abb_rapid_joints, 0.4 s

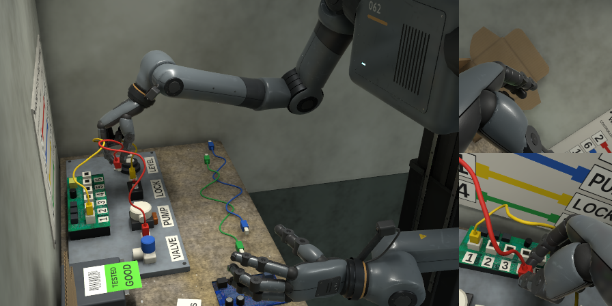R joints 2 22 4 105 20 -71 31, 558 -369 139, 6 26 -96, 92 -40 -5, 0, tips 22 35 124, 25 59 125, 6 43 67, -13 40 59. L joints -30 30 -26 119 19 16 84, 446 138 218, 47 -88 8, -88 -47 -4, 96, tips 17 13 122, 29 -106 123, 6 -107 125, -18 -107 121. Torso joints 791. Base. Camera 788 773 788, -36 -80 -49, -92 40 2
T_ROB_R: MoveAbsJ [1.7,22.1,4.3,105.4,19.5,-70.7,31.3], vmax, fine, tool0;
T_ROB_R: g_MoveTo 0.0;
T_ROB_R: Set_thumb [22.4,35.2,123.8];
T_ROB_R: Set_index [24.6,58.9,124.5];
T_ROB_R: Set_middle [5.6,43.5,66.8];
T_ROB_R: Set_ring [-13.3,40.4,59.0];
T_ROB_L: MoveAbsJ [-29.7,29.5,-26.1,119.3,19.4,15.7,83.8], vmax, fine, tool0;
T_ROB_L: g_MoveTo 96.0;
T_ROB_L: Set_thumb [16.8,12.6,122.0];
T_ROB_L: Set_index [29.1,-106.0,123.5];
T_ROB_L: Set_middle [5.6,-106.9,124.6];
T_ROB_L: Set_ring [-18.0,-107.0,121.0];
Set_torso [790.9];
Set_base [0.0,0.0,0.0];

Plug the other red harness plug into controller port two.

T_ROB_R: MoveAbsJ [8.9,21.2,7.9,93.6,37.8,-62.3,22.0], vmax, fine, tool0;
T_ROB_R: Set_thumb [28.6,64.7,110.2];
T_ROB_R: Set_index [22.6,31.1,109.7];
T_ROB_R: Set_middle [5.6,43.5,67.1];
T_ROB_R: Set_ring [-13.2,40.4,59.2];
